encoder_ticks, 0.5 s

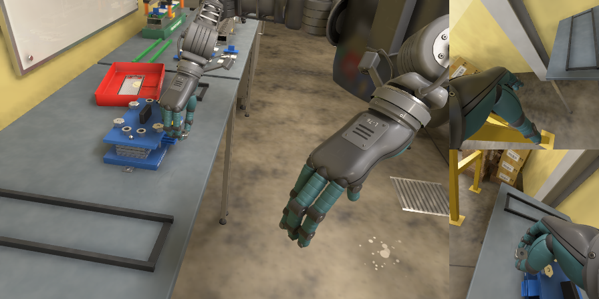R joints 86 73 -93 126 66 -53 33, 479 -224 93, -2 1 -100, 89 46 -1, 22, tips 15 26 124, 24 64 126, 6 62 125, -10 40 61. L joints 59 57 -40 126 58 -98 52, 496 235 229, 0 0 -100, -100 0 0, 96, tips 15 12 123, 21 -106 124, 4 -106 125, -12 -107 122. Torso joints 262. Base. Camera 792 433 533, -46 -69 -56, -85 53 5
3025,2877,985,3483,2803,1450,2426,22,15,26,124,24,64,126,6,62,125,-10,40,61,2724,2693,1592,3481,2704,938,2635,96,15,12,123,21,-106,124,4,-106,125,-12,-107,122,262,0,0,2048

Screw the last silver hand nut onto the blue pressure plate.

3052,2909,1026,3316,3319,1384,1611,7,16,43,120,22,54,123,5,55,122,-10,41,57,2723,2694,1591,3481,2702,940,2635,96,15,12,123,21,-106,124,4,-106,125,-12,-107,122,264,0,0,2048
